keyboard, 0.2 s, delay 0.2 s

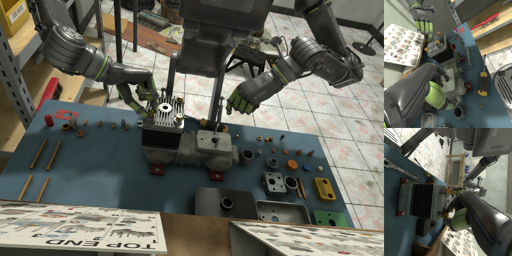R -26 443 428, 55 69 -47, 68 -5 73, 2, tips 10 36 124, 16 61 123, 7 45 63, -10 43 56, -22 42 51. L 233 480 518, 0 100 1, 95 0 30, 39, tips 15 -10 124, 15 -84 125, 7 -43 74, -10 -40 66, -21 -39 60. Base. Camera 662, 13 74 66, 98 -18 0

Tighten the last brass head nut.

R> a1 r1 q8 x2 thumb 3 -1 1 index -1 3 1 middle -1 -1 11 ring 0 -2 10 little 1 -3 9
